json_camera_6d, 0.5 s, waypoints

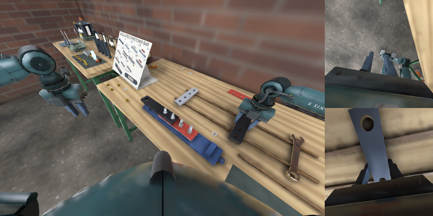R 391 74 525, 0 70 72, 73 49 -48, 50. L -329 19 436, 0 69 72, 100 -4 4, 30. Base. Head 0 46. Camera 453, 0 -70 -72
{"right": {"position": [0.391, 0.074, 0.525], "rotation": [0.680, -0.526, 0.511, 0.733, 0.486, -0.475], "gripper": 0.050}, "left": {"position": [-0.329, 0.019, 0.436], "rotation": [-0.052, -0.721, 0.691, 0.999, -0.038, 0.036], "gripper": 0.030}, "base": [0.000, 0.000, 0.000], "head": [0.002, 0.801]}

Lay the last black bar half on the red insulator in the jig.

{"right": {"position": [0.372, 0.043, 0.487], "rotation": [0.777, -0.449, 0.440, 0.629, 0.559, -0.540], "gripper": 0.040}, "left": {"position": [-0.329, 0.019, 0.436], "rotation": [-0.052, -0.721, 0.691, 0.999, -0.038, 0.037], "gripper": 0.030}, "base": [0.000, 0.000, 0.000], "head": [0.003, 0.800]}
